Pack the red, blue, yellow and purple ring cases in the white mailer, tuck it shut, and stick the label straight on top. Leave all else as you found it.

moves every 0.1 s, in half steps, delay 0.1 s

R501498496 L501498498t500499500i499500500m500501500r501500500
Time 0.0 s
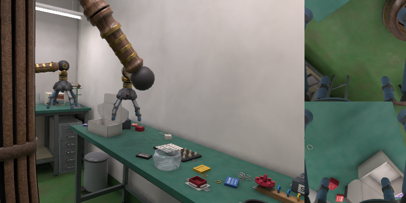C507 R460571599500600500419500558195t500390679i609500679m500609679r391500679e487508498 L340569649500600500581500442195t500610679i610500679m500390679r390500679e263507578

R502498494501508498500 L501498496500508500500t500494500i494500500m500506500r506500500
R506496490503520499500 L501498496500520500500t500488500i488500500m500512500r512500500
R510494485503532497500 L500498496500534500500t500489500i488500500m500512500r512500500
R514492482503542497500 L499498497500546500500t500491500i489500500m500511500r511500500
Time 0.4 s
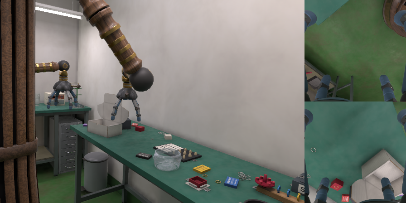C507 R462571598501600501428500569195t500390679i609500679m500609679r391500679e485510496 L340569649500600500572500430177t500599679i598500679m500402679r402500679e261505581

R515492478504546495500 L499498497500552500500t500495500i489500500m500511500r511500500e475462535
R515492478504548495500 L501498498500552500500t500495500i489500500m500511500r511500500
R514492480504548495500 L501498498501552498500t500494500i489500500m500511500r511500500
R517492479504548495500 L501496498501552498500t500493500i489500500m500511500r511500500
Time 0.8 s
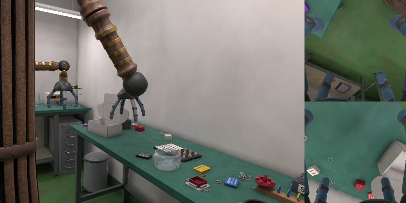C507 R465569594505600503458499591195t500390679i609500679m500609679r391500679e479516490 L340569649500600500538500408157t500591679i585500679m500415679r415500679e255497587

R517492479504548495500 L501496496500552500500t500492500i489500500m500511500r511500500e481462536
R515494478504548495500 L500498496500552500500t500492500i488500500m500511500r511500500e486470529
R514492480504548495500 L499498497500552500500t500491500i488500500m500512500r512500500e499492508
R515492478504548495500 L501498496500550500500t500491500i488500500m500512500r512500500e504502500
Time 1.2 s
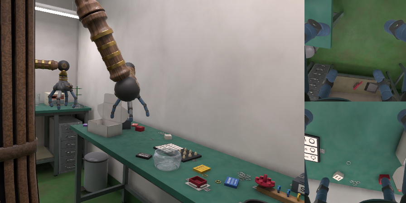C507 R469568590510599504494497600195t500390679i609500679m500609679r391500679e470521485 L340569649500600500498500400133t500581679i571500679m500428679r428500679e252491592

R515492478505548493500 L501498496500550500500t500491500i488500500m500512500r512500500e505508498
R514494480502548494500 L501498498500552500500t500491500i488500500m500512500r512500500e504506500
R514492480502548494500 L501498498500552500500t500490500i495500500m500505500r505500500e505508498
R516492481504548495500 L501498498500552500500t500488500i495500500m500505500r505500500
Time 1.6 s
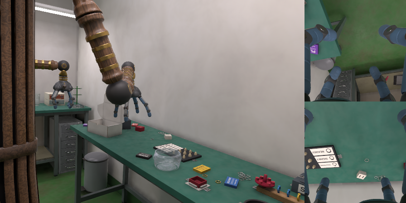C507 R472566586514599502531494595195t500390679i609500679m500609679r391500679e462525484 L340569649500600500459500409108t500569679i559500679m500441679r441500679e253492591

R516492481504548495500 L501498496500552500500t500488500e499494508
R515492478504548495500 L499496497500552500500t500497499i492500499m500508499r508500499e504502501
R515494478505548493500 L500498496500552500500t500489497i480500495m500520495r520500495e505508498
R515492478505548493500 L501498496502552501500t500497499i498500499m500502499r502500499e504506500
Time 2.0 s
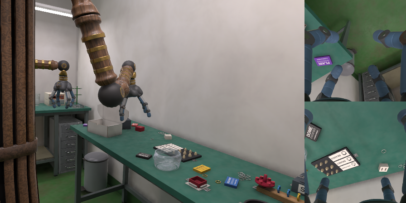C507 R476564582518598499564489576195t500390679i609500679m500609679r391500679e454528483 L340569649500600500427500432089t500558678i550500678m500450678r450500678e253492591

R514492482502542494500 L501498498502546501500t500498501i506500501m500494501r494500501
R512494486501534496500 L501498498500536500500e501492509
R508498490501520498500 L501498498500522500500i506500501e504504500
R502498494501508498500 L501498496500508500500
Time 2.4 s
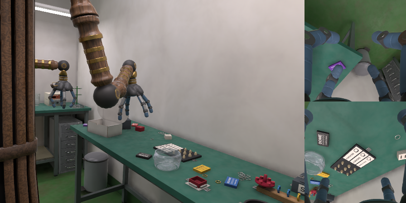C507 R478563579520598496581486557195t500390679i609500679m500609679r391500679e451528484 L340569649500600500411500455092t500556679i555500679m500445679r445500679e253491592

hold
hold
hold
hold
R501500496e512496498
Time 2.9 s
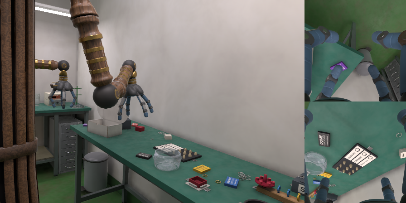C507 R478563579521598496581485556195t500390679i609500679m500609679r391500679e451528484 L340569649500600500410500456092t500556679i556500679m500444679r444500679e253491592

R502500494e519494497 L500498496
Re514496497
hold
hold
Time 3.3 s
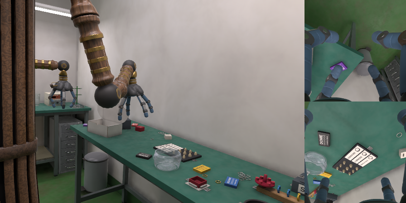C507 R478563578521598496581485556195t500390679i609500679m500609679r391500679e453528483 L340569648500600500410500455092t500556679i556500679m500444679r444500679e252491592

R500498496499486504500t500503500i497500500m500497500r503500500 L488498491
R501498496498472506500t500509500i491500500m500491500r509500500 L475498486
R501498496500464506500t500512500i488500500m500488500r512500500 L458496477e477500461
R502498494497458507500t500510500i489500500m500489500r511500500 L443496471e477516433
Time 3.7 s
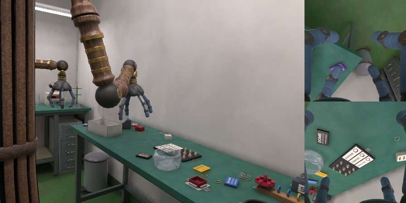C507 R478563579519598498573488567186t500397679i603500679m500603679r397500679e454528481 L336569647500600500410500456092t500556679i556500679m500444679r444500679e249491586

R500500494496456509500t500507500i489500500m500489500r511500500 L437498468e474510431
R501500496496458509500t500505500i489500500m500489500r511500500 L441500470
R503500499497462507500t500505500i489500500m500489500r511500500e535488493 L453498477
R501500498498468506500t500506500i489500500m500489500r511500500 L470498484e491504468
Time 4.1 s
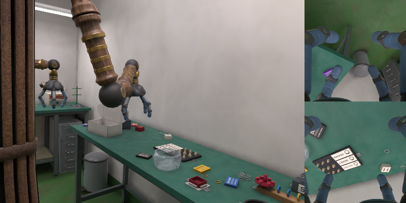C507 R478563578513599500548494588162t500407679i589500679m500589679r411500679e461526479 L323569641500600501410500455092t500556679i556500679m500444679r444500679e242490573

R501500496499482504500t500508500i489500500m500489500r511500500 L486498492e504512480
Rt500508500i489500500m500489500r511500500 Le504506495
Rt500509500i489500500m500489500r511500500 L499498497
Rt500509500i489500500m500489500r511500500
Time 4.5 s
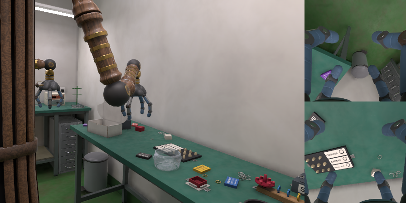C507 R478563578511599501537495593139t500416679i576500679m500576679r424500679e463525479 L320569640500600500410500456092t500556679i556500679m500444679r444500679e242492570

Rt500509500i488500500m500488500r512500500
Rt500509500i488500500m500488500r512500500
Rt500509500i489500500m500489500r511500500 B501500499
Rt500511500i494500500m500494500r506500500 B505501490
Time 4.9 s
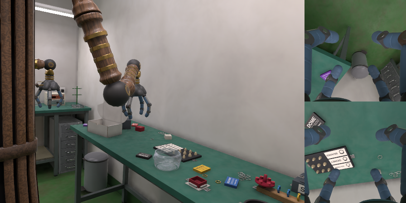C507 R478563578511599501537495593114t500428679i562500679m500562679r438500679e463525479 L320569640500600500410500455092t500556679i556500679m500444679r444500679e242492570

Rt500512500i496500500m500496500r504500500 B513503473
Rt500503499i498500499m500498499r502500499 B521504456
Rt500506498i487500497m500487497r513500497 B527504445
Rt500503500i499500500m500499500r501500500 B529505442
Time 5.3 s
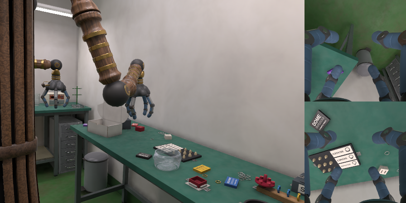C507 R488563572511599500546495589098t500438679i556500679m500556679r444500679e465525474 L337569649501600500407501464092t500556679i556500679m500444679r444500679e256492592

Rt500504501 B527505445
Rt500501500i502500500m500502500r498500500 B521504456
Rt500502500i503500500m500503500r497500500 B512502472
hold
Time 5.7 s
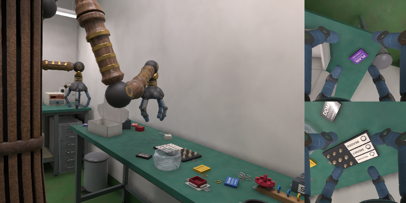C507 R506564563510599498559496581092t500442679i554500678m500554678r446500678e465525469 L367569661499600500402499479092t500556679i556500679m500444679r444500679e275492613

hold
hold
hold
hold
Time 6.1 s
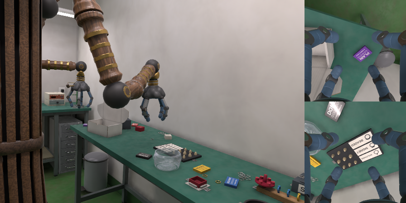C507 R505563560511599498560495580092t500444679i556500679m500556679r444500679e465525468 L367568660500600500402500480092t500556679i556500679m500444679r444500679e275492613

hold
hold
hold
hold
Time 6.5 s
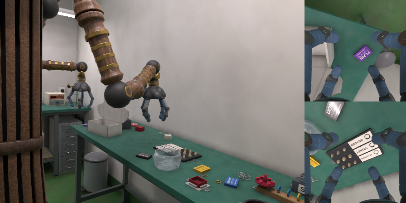C507 R506563561510599498560495580092t500444679i556500679m500556679r444500679e465525469 L368569661500600500402500480092t500556679i556500679m500444679r444500679e275492613

hold
R507502492 L497502512
R517508483500502500500 L496508531
R533516470501504503500 L491516555
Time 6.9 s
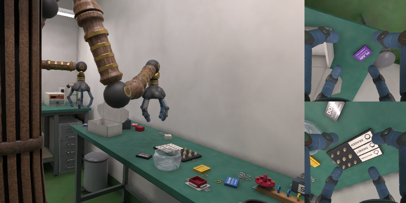C507 R506564560511599498560495580092t500444679i556500679m500556679r444500679e465525468 L367569663500600500402500480092t500556679i556500679m500444679r444500679e276492615

R548522457501504503500 L488524573
R562528441501506503500 L490538584
R573534430501506503500e504496463 L496554585
R582538425500508504500e513492462 L504564571503498499500
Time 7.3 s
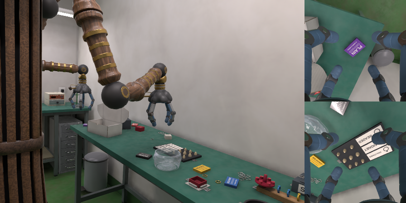C507 R518569550508600498563496577092t500444679i556500679m500556679r444500679e464525461 L366577680500600499402500480092t500556679i556500679m500444679r444500679e282492622

R585538422502508505500e515490467 L512568550
R584538424502508505500e517488468 L514556529
R582538423501508503500e524486473 L509536514
R582536423501508503500e527482474 L505516504
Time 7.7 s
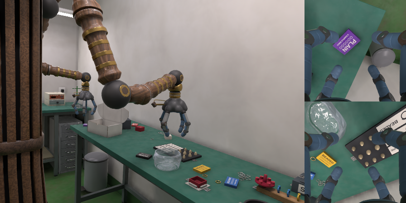C507 R536578534504600499568498574092t500444679i556500679m500556679r444500679e468522454 L368591690500600499402500479092t500556679i556500679m500444679r444500679e290495626

R582536423501508503500e533480477 L501504498502500501500
R582536425501508503500e537478478
R578536428501508503500e540476481
R568530437502506501500
